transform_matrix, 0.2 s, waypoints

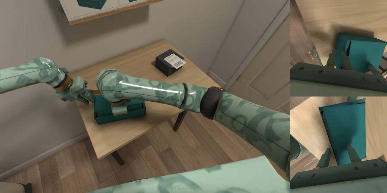R 427 32 102, 27 2 -96, 96 4 27, 50. L 495 169 74, -4 -39 -92, 2 -92 39, 18. Base. Head -10 55. Camera 116 -13 596, 56 -10 -82, -18 -98 0
right matrix: -0.042 0.962 0.269 0.427 0.999 0.039 0.017 0.032 0.006 0.269 -0.963 0.102; gripper: 0.050
left matrix: 0.999 0.025 -0.044 0.495 0.006 -0.922 -0.387 0.169 -0.050 0.387 -0.921 0.074; gripper: 0.018
base: 0.000 0.000 0.000
head: -0.182 0.966

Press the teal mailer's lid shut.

right matrix: -0.042 0.968 0.248 0.418 0.999 0.041 0.011 0.032 0.001 0.249 -0.969 0.092; gripper: 0.049
left matrix: 0.998 0.029 -0.056 0.493 0.008 -0.934 -0.357 0.171 -0.062 0.356 -0.933 0.060; gripper: 0.016
head: -0.184 0.965
